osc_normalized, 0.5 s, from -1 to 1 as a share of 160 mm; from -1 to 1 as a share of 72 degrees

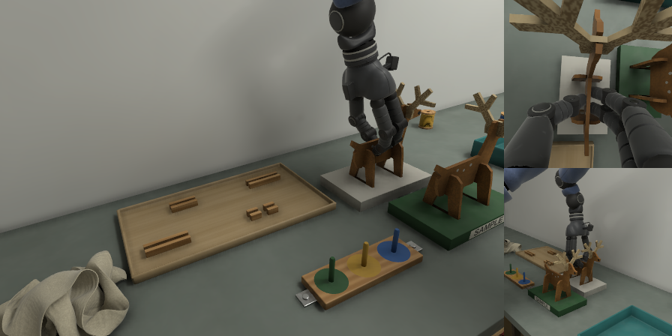R 611 -331 104, -18 -23 -96, -93 37 9, 0, tips 0 -12 176, 15 10 178, -15 10 177. Base. Camera 358 310 392, 62 -63 -46, -74 -67 -7

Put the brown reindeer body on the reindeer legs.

[0.000, 0.000, -0.009, 0.000, 0.000, 0.000, 0.91, 0.000, -0.133, 0.052, 0.000, 0.121, 0.046, 0.000, 0.114, 0.044, 0.000, 0.000, 0.000]
